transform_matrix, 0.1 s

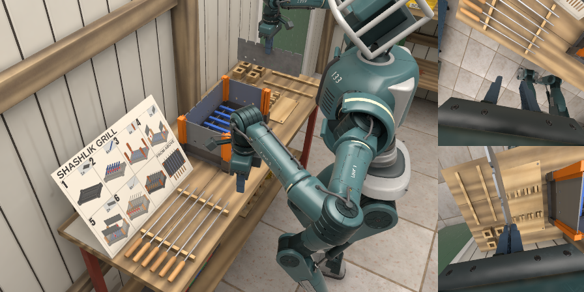R 384 -365 216, -1 0 -100, 25 97 0, 3. L 312 362 222, 0 0 -100, 2 -100 0, 37. Base. Camera 161 1125 1041, 20 -72 -67, -96 -28 0
right matrix: -0.968 0.250 -0.006 0.384 0.250 0.968 -0.003 -0.365 0.005 -0.004 -1.000 0.216; gripper: 0.003
left matrix: 1.000 0.019 0.000 0.312 0.019 -1.000 0.001 0.362 0.000 -0.001 -1.000 0.222; gripper: 0.037
base: 0.000 0.000 0.000

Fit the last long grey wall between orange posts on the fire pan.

right matrix: -0.985 0.173 0.005 0.385 0.173 0.985 -0.009 -0.337 -0.007 -0.008 -1.000 0.259; gripper: 0.000
left matrix: 1.000 0.019 0.001 0.312 0.019 -1.000 0.000 0.362 0.001 0.000 -1.000 0.222
